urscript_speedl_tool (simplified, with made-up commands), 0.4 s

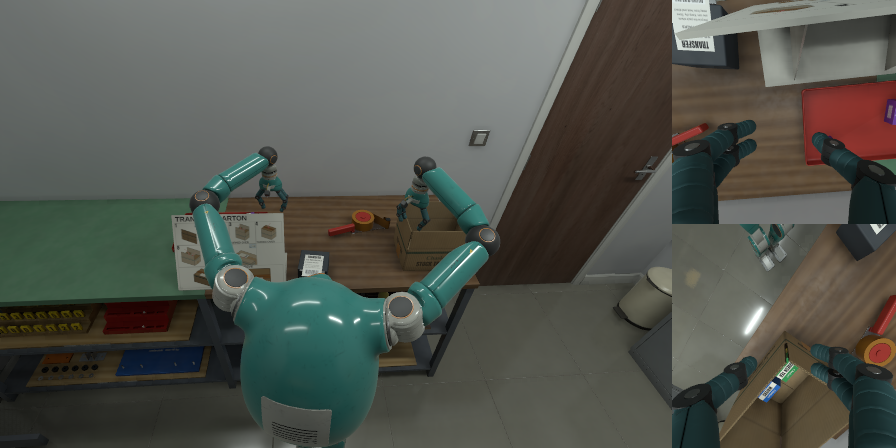R 311 833 980, -1 100 0, -68 -1 73, 58, tips 0 -38 145, 12 37 147, -12 37 147. L -226 905 1138, 0 100 -1, -100 0 8, 60, tips 0 40 146, 12 -38 146, -12 -38 146. Base. Camera 1135, 3 66 75, 100 -4 0

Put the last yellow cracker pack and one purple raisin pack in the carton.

right: speedl(in_tool([0.000, 0.000, 0.000, 0.00, 0.00, 0.00]), a=5)
right: rq_move(136)
right: set_thumb([0.000, 0.000, 0.000])
right: set_index([0.000, 0.000, 0.000])
right: set_middle([0.000, 0.000, 0.000])
left: speedl(in_tool([0.000, 0.000, 0.000, 0.00, 0.00, 0.00]), a=5)
left: rq_move(132)
left: set_thumb([0.000, 0.000, 0.000])
left: set_index([0.000, 0.000, 0.000])
left: set_middle([0.000, 0.000, 0.000])
set_base([-0.047, 0.179, -0.027])
